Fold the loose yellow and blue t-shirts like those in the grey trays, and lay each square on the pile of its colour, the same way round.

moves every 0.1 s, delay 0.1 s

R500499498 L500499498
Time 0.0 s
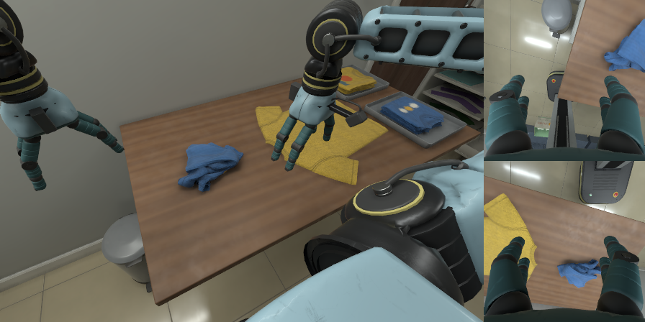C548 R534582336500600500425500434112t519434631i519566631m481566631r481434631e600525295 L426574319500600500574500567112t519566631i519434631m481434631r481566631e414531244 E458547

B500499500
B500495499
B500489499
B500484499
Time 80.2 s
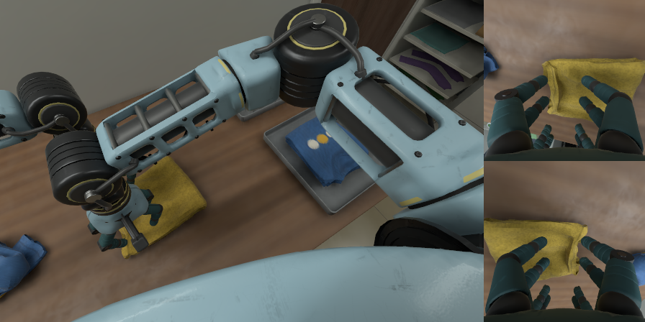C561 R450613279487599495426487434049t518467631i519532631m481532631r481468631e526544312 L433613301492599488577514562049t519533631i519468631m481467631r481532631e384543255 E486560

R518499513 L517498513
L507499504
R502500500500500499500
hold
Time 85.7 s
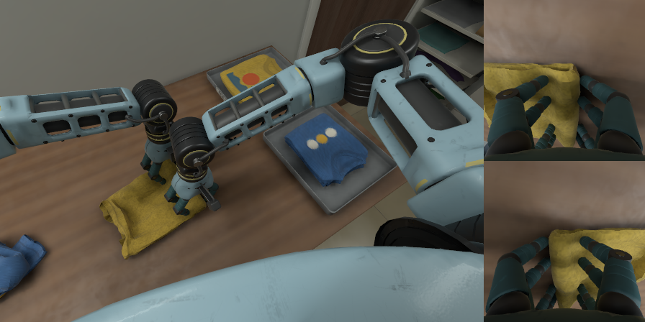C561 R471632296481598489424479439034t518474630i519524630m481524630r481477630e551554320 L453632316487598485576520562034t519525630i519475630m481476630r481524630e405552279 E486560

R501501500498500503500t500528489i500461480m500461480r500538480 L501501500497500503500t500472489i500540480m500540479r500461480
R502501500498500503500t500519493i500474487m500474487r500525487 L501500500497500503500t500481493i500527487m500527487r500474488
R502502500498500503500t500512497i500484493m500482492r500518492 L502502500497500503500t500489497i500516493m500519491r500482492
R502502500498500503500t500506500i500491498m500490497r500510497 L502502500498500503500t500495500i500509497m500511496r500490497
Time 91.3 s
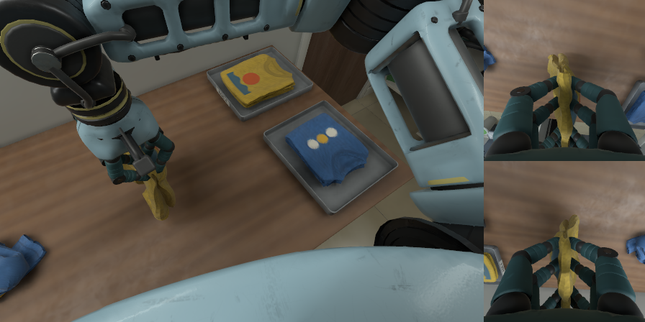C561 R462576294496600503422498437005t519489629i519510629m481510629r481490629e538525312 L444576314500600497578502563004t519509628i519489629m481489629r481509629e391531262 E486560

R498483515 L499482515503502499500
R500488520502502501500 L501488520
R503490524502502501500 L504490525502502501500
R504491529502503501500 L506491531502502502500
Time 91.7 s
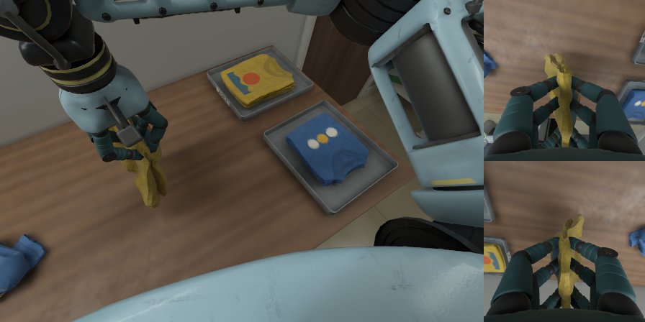C561 R461571300496600506421500439005t519489629i519510629m481510629r481490629e538523311 L444571321501600499579500561004t519510628i519489629m481489629r481509629e394530265 E486560

R505492533502503501500 L508491535502503502500
R507493538502503501500 L509493539502503501500
R508494540502502501500 L510494542502503501500
R508495540502502501500 L511496543502502501500
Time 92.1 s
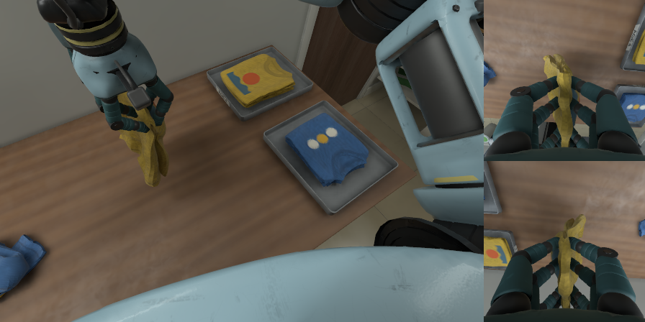C561 R463569313495600507419500441005t519489629i519510629m481510629r481490629e541524312 L446569334499600500581500558004t519510628i519489629m481489629r481509629e403528273 E486560

R508496538502502501500 L511497541503502501500
R507498534502502501500 L509498536
R506498529 L508498530
R505499523 L506499524502501501500
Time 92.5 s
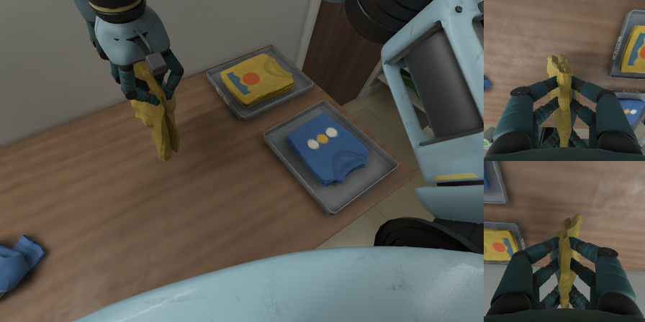C561 R465568326494599509418500443005t519489629i519510629m481510629r481490629e543525313 L449568348499600502582500557004t519510628i519489629m481489629r481509629e415528280 E486560

R504499517501501501500 L505499518
R503499510 L503500511
hold
hold
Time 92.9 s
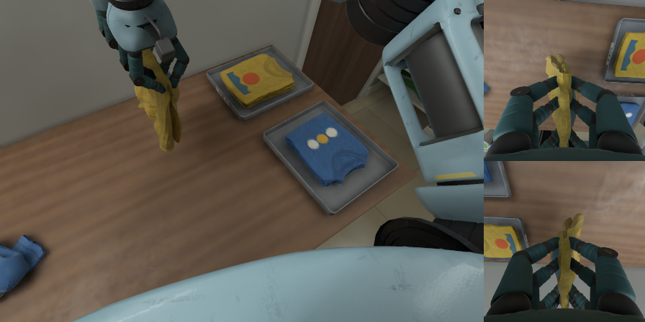C561 R466568331493599509417500444005t519489629i519510629m481510629r481490629e544525313 L450568353498600503583500556004t519510628i519489629m481489629r481509629e421529283 E486560

hold
hold
hold
hold
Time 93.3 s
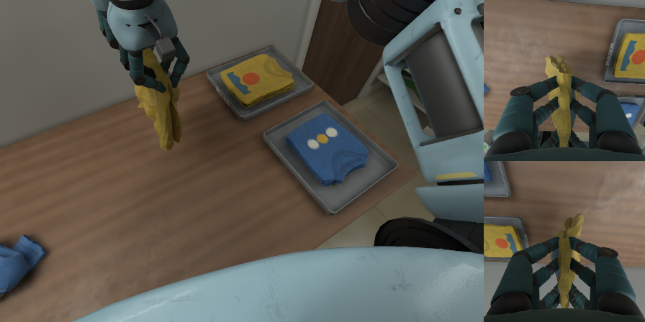C561 R466568331493599509417500444005t519489629i519510629m481510629r481490629e544525313 L450568353498600503583500557004t519510628i519489629m481489629r481509629e421529283 E486560

hold
L500499498
hold
hold
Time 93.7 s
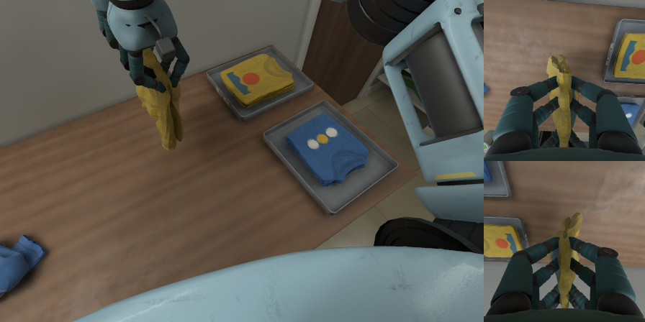C561 R466568331493599509417500444005t519489629i519510629m481510629r481490629e544525313 L450568353498600503582500557004t519510628i519489629m481489629r481509629e420529283 E486560

hold
hold
hold
hold
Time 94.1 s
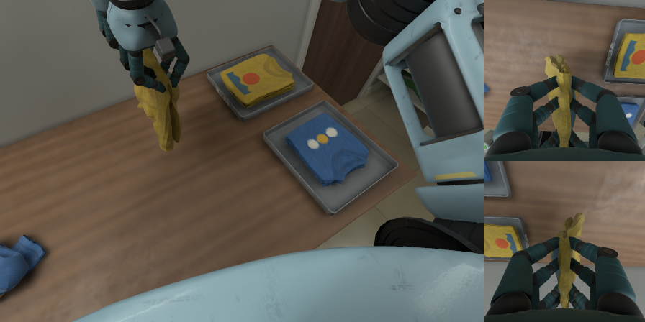C561 R466568331493599509417500444005t519489629i519510629m481510629r481490629e544525313 L450568353498600503582500557004t519510628i519489629m481489629r481509629e420529283 E486560

hold
hold
hold
hold
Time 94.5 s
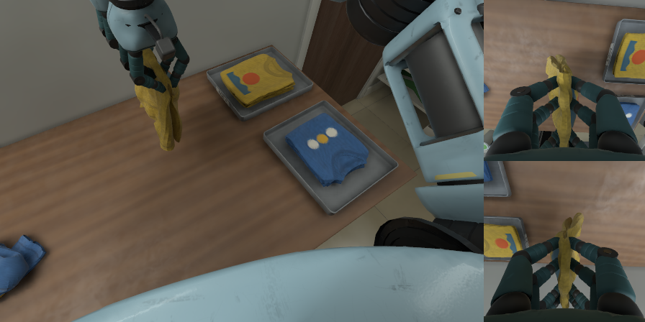C561 R466568331493599509417500444005t519489629i519510629m481510629r481490629e544525313 L450568353498600503582500557004t519510628i519489629m481489629r481509629e420529283 E486560

hold
Lm500534477
hold
hold
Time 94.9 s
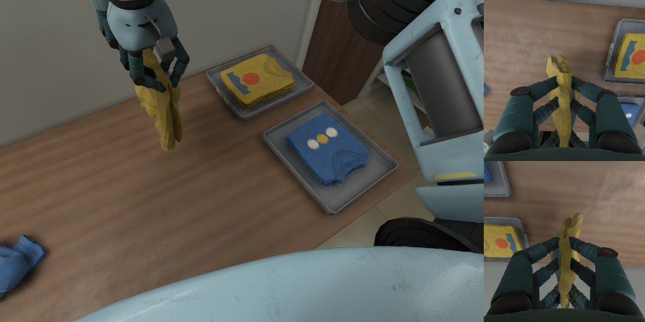C561 R466568331493599509417500444005t519489629i519510629m481510629r481490629e544525313 L450568353498600503582500557004t519510628i519489629m481489629r481509629e420529283 E486560

hold
hold
hold
hold
hold
